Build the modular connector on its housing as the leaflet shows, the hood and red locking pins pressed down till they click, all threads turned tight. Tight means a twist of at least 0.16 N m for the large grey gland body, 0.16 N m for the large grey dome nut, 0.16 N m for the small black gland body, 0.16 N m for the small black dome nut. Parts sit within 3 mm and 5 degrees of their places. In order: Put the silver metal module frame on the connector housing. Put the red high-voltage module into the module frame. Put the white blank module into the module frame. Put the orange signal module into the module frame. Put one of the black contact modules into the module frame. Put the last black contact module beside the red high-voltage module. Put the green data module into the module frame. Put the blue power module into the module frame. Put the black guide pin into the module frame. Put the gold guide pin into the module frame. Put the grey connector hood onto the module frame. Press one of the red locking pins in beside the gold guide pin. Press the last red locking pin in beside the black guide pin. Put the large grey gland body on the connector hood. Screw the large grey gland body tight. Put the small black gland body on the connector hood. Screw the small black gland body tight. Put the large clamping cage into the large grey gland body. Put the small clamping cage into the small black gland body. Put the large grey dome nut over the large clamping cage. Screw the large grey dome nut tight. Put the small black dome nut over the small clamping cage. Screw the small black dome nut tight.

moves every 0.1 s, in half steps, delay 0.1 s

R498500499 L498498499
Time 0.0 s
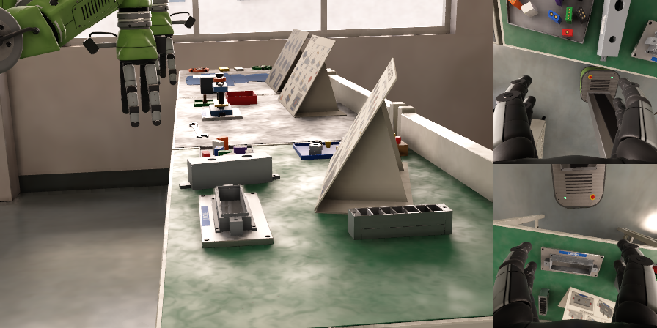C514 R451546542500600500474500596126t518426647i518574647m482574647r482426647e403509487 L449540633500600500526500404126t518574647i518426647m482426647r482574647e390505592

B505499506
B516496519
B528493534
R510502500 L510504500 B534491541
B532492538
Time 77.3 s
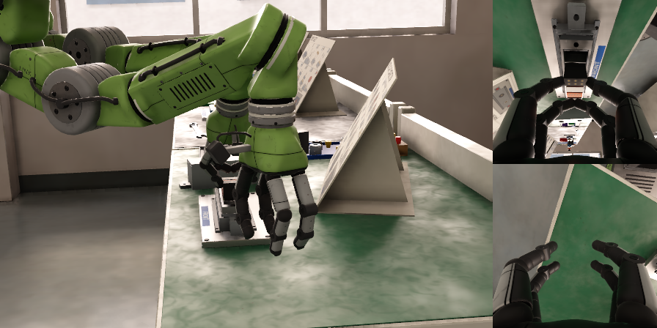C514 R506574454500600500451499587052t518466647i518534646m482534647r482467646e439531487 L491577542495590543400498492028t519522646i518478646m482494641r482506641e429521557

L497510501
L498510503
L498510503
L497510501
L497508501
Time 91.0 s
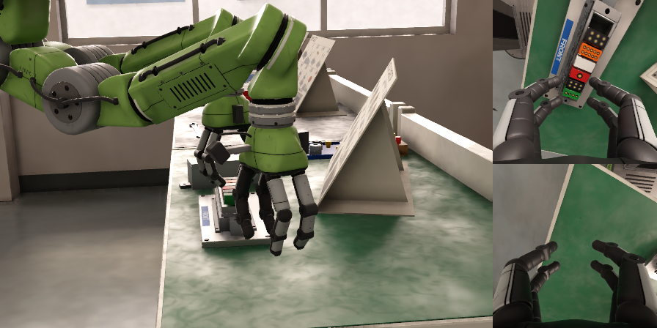C514 R506574454500600500451499587052t518466647i518534646m482534647r482467646e439531487 L490576541501600498584500555041t519529647i518471647m482472646r482528646e419529572

L491500576502428501500
L491500576501428503500
L490500575501428503500e483504525
Re500500500 L490502575500428500500e484516523
L491502576500430500500e485512521
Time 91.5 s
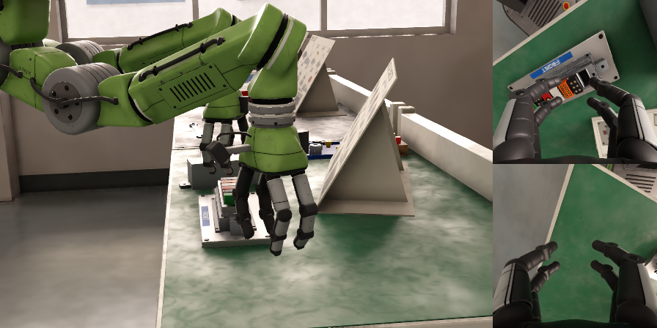C514 R506574454500600501451499587052t518466647i518534646m482534647r482467646e439531487 L488576562501600499530501595041t519528647i518471647m482472646r482529646e413529580

L491502576502428501500
L490504575502428501500
L488504574502428501500
L490504575501428503500
L490504575500430500500
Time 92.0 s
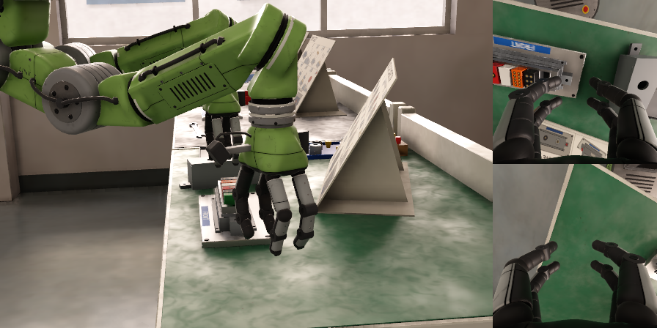C514 R506574454500600500451499587052t518466647i518534646m482534647r482467646e439531487 L486577583500600499463501593041t519528647i518471647m482471646r482529646e409528585

L490504575500428500500
L489504577502428501500
L490504575502428501500
L490504575500428500500
L490504575500428500500
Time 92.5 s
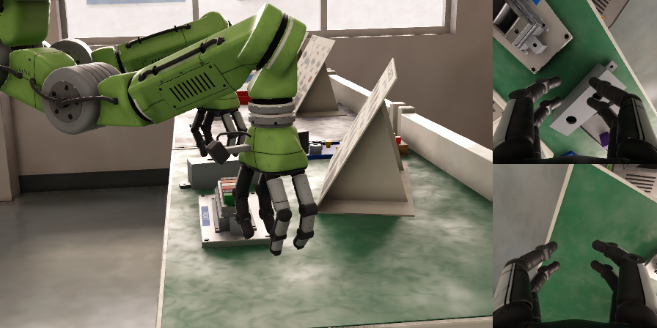C514 R506574454500600500451499587052t518466647i518534646m482534647r482467646e439531487 L483578603500600499412501548041t519528647i518471647m482471646r482529646e408527590

L490504575502430501500
L490504575502428501500
L490504575503428499500
L488506574503428499500
L490504575503430499500
